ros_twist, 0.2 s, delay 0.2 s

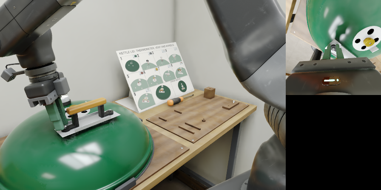R 440 348 155, -8 -14 -99, 89 -45 -1, 16. Camera -78 359 410, 84 -40 -36, -44 -90 -2

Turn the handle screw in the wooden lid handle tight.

twist: {linear: {x: -0.019, y: 0.001, z: 0.000}, angular: {x: 0.00, y: 0.02, z: 1.94}}
gripper: {position: 0.014}
